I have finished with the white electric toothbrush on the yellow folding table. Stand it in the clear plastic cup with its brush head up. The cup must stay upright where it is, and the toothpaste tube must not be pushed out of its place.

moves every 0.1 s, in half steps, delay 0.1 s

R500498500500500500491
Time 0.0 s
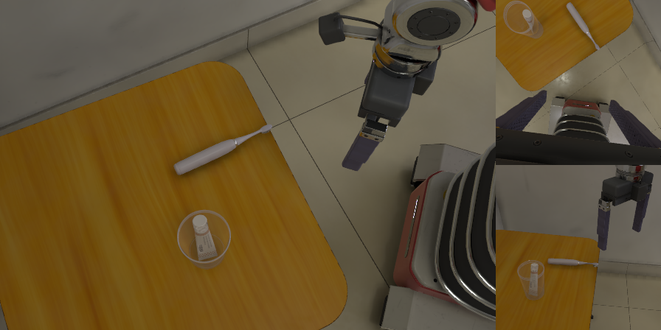C569 R551668332500600500530500595128

R491508503497506501500
R476524508494516501482
R466534511491528503500
R463536512487542506479
R462534511482552505500
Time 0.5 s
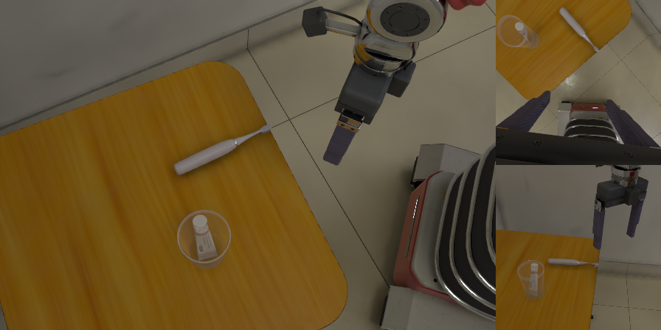C569 R544675334497600493549507587104

R460534510481558504488
R462534511481558504500
R460532510481558504491
R459532511481558504500
R459532511479558503491
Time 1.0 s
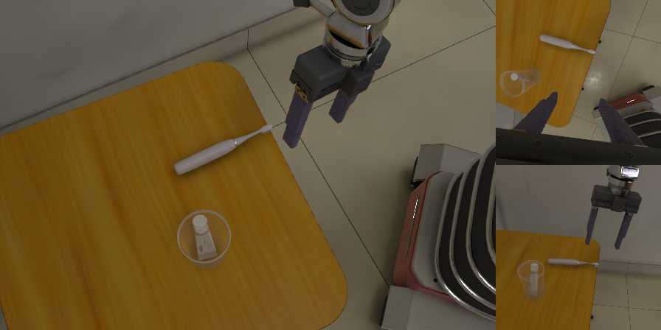C569 R533685336487597479587521545084

R458532513478558505500
R458532513479558503491
R460534514477558502500
R458534513477558502490
R458532513478558500500
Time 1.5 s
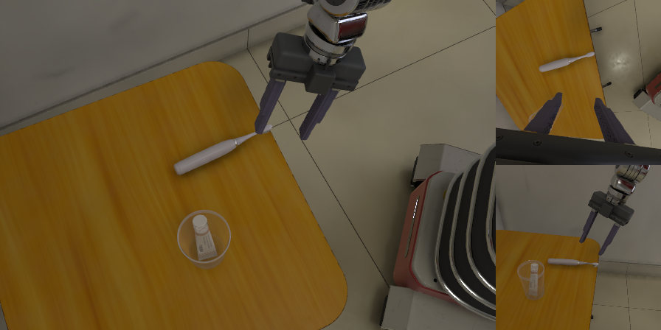C569 R522695340472591470596525487058

R460532514477558499491
R461532515476558501500
R462534514476556501500
R462534514477556499500
R465534513475556498500
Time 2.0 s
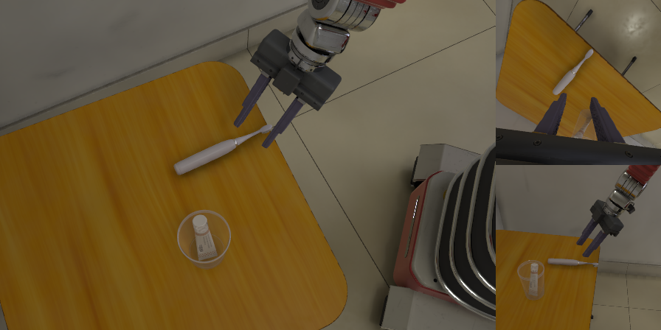C569 R511705343458585470574514435049

R468532512477552499500
R472532513478544500500
R475532512486532500500
R478532512492518502500
R484522506498508503500
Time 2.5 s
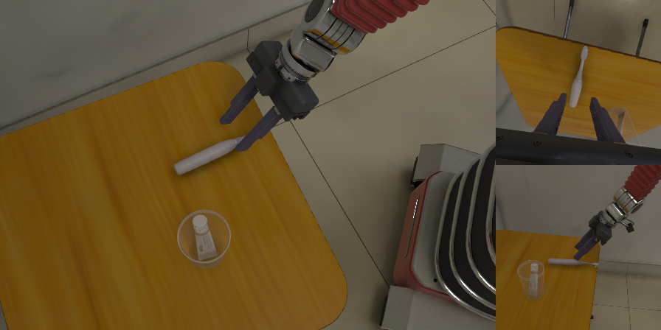C569 R503715346448581472547500412049

R493508503
hold
hold
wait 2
R500496500
R500494500
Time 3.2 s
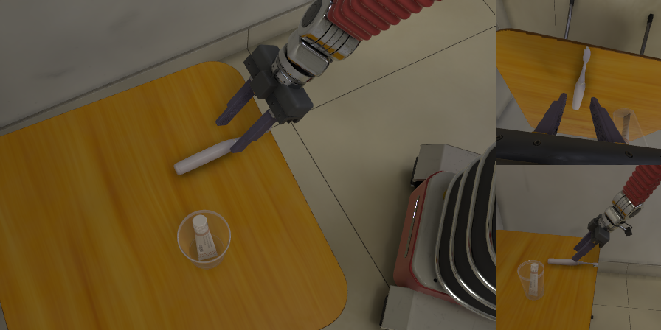C569 R503716347447581473546500411049

hold
hold
R501500498
R501514498499500497500
R503530499499500497494
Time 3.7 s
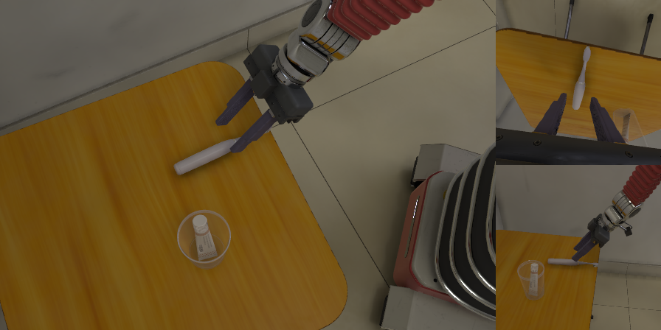C569 R503717347448581473546500411049

R503538499
R504538498500500500486
R501528498
R500516500
R500506500
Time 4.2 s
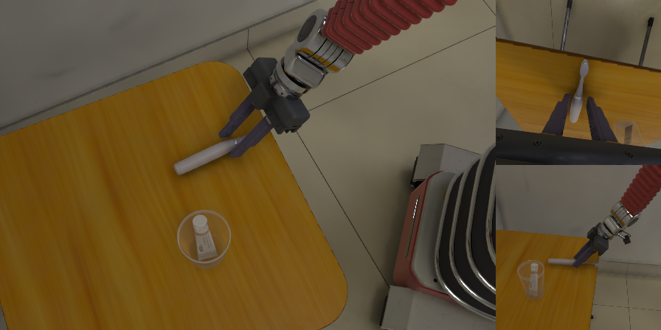C569 R503726346448581473546500411035

hold
hold
R500496500500500500466
hold
hold
hold
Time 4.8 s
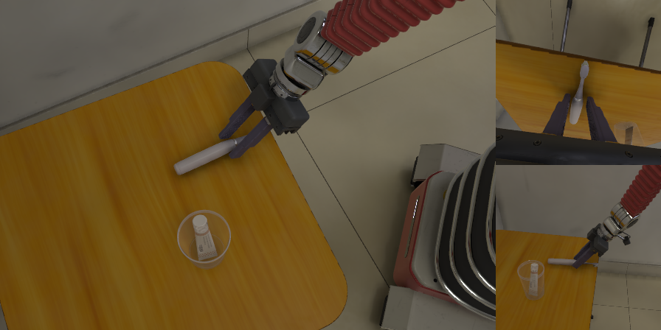C569 R503726346448581473546500411022

hold
hold
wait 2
R499478504504496501500
R496460507510488499500
R491448511520478499500
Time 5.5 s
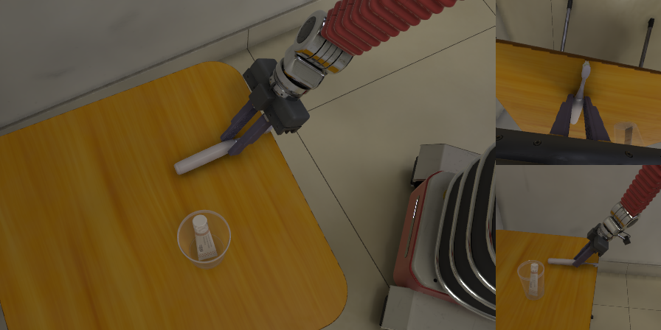C569 R502722347449582474549503413021

R487442513532470499500
R482436512538462501500
R479434510542458501500
R477432506546456504500
R476432501547454505500
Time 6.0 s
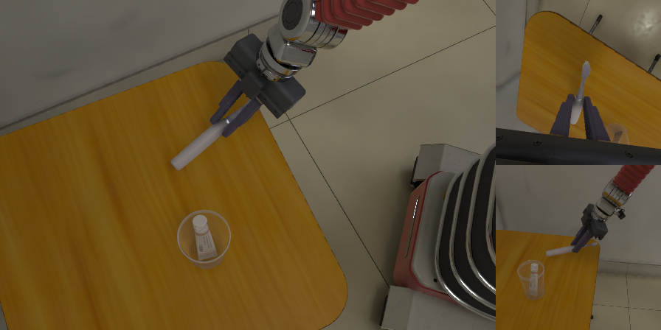C569 R498708350455588486573528438021

R476434493544454505500
R476436486543454507500
R474436481542452509500
R473436475541452508500
R475440469539452509500
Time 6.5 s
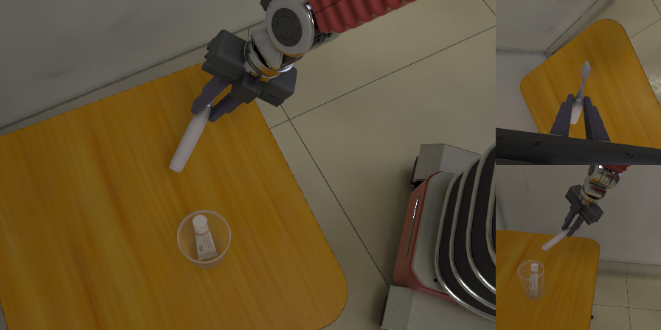C569 R491690347451587501587549492021

R478442464539452509500
R479444455539450509500
R480446451539450509500
R482452447539452509500
R485454442539452509500
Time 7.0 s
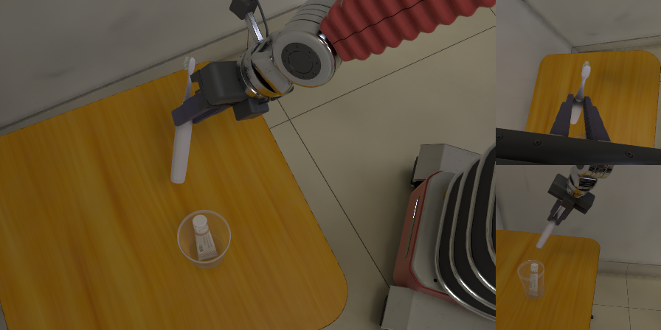C569 R485675333440579508569547555021

R489458437541450508500
R492464432541450508500
R495470432539452506500
R500476431538450508500
R503480430538448508500
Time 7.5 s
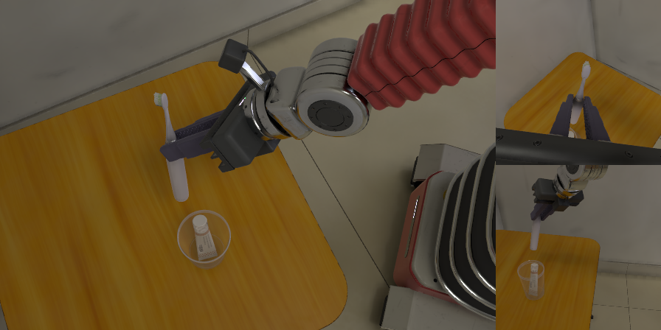C569 R483667317431572507535525590021

R507486431535450509500
R511496440531456508500
R511502447522460507500
R510508456514472504500
R509512465507482500500
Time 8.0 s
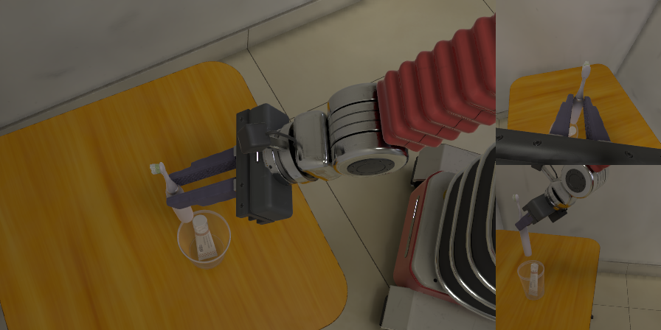C569 R486666300425566494491499600021

R506508480503492499500
hold
R501498498
R500496500500500500500
R500498500
R501506498502500501500
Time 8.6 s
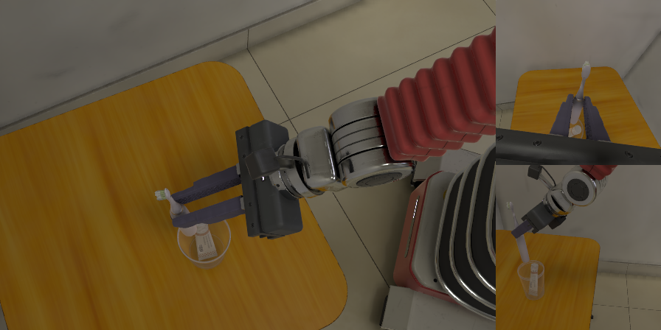C569 R486667297425566492487497599021

R502518497503498502500
R499532497503498502500
R496544499
R500552500
R503554499
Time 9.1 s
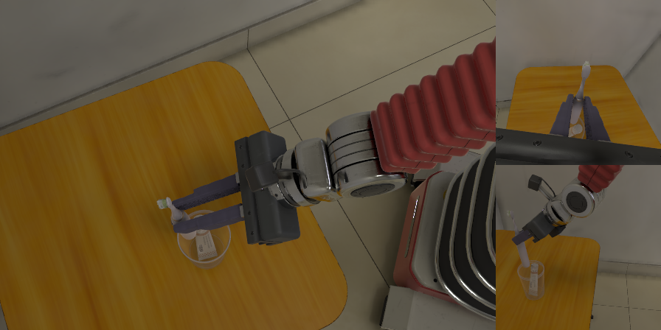C569 R486678297425566493486495599021

R503556499
R504558501
R504556501
R503552499
R504544498
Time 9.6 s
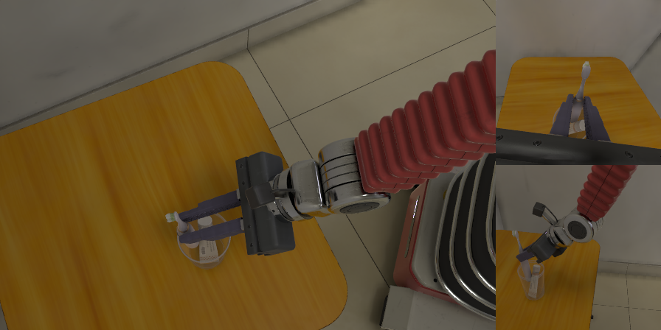C569 R487692297425566493487495599021

R503532499
R503520499
R502512501
R500504500
hold
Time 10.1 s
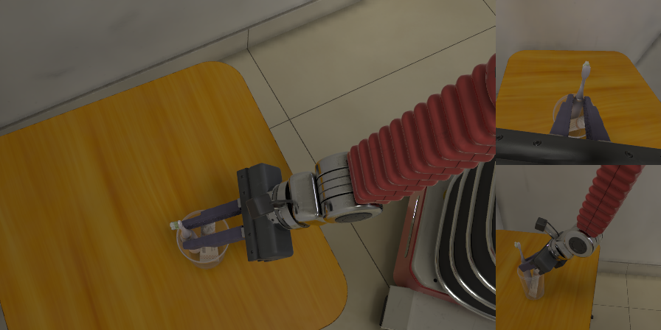C569 R487700297425565493487495599021

hold
R502498501502500501510
R502498501502500501504
R503494499
R512484500
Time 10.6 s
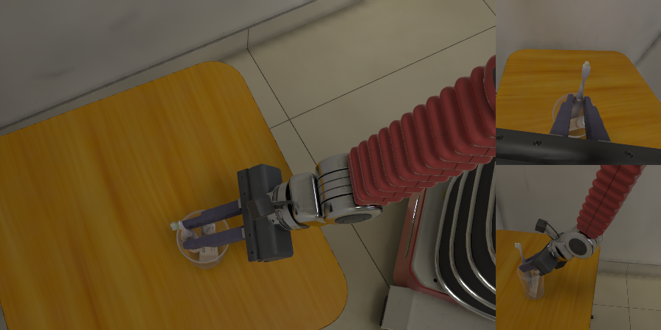C569 R488699297424565493487494599022

R525474502500500500515
R544460503
R560448504500500500525
R573438505
R582438506
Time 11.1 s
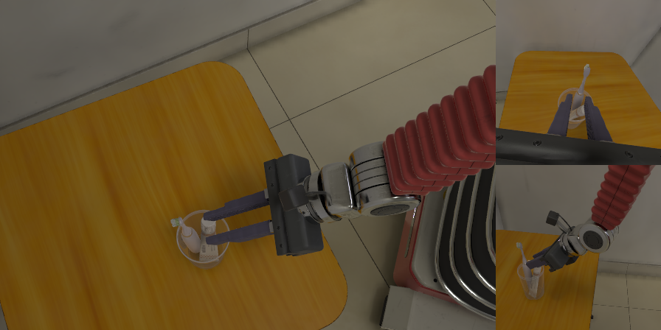C569 R501688298424565493487494599032

R576446505
R560458504
R534474503
hold
hold
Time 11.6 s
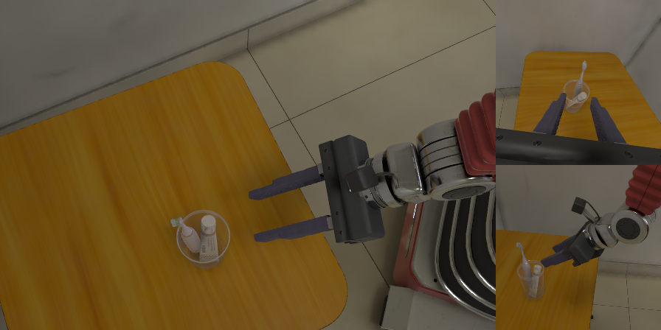C569 R514679299424565493487494599050

hold
hold
hold
hold
hold
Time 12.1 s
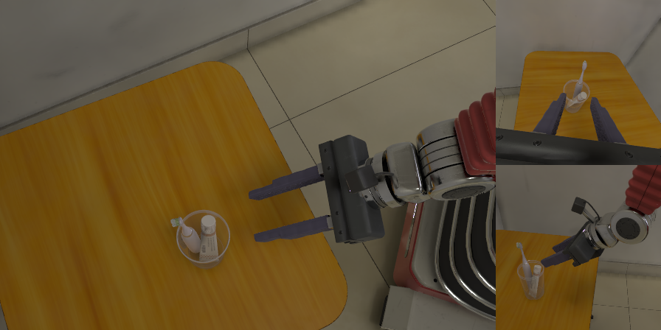C569 R513679299424565493487494599050

hold
hold
hold
hold
hold
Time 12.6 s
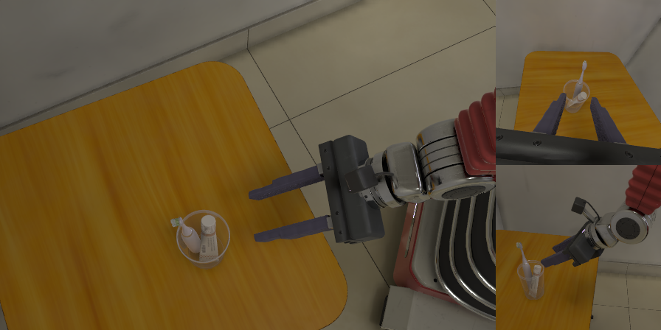C569 R513679299424565493487494599050

done
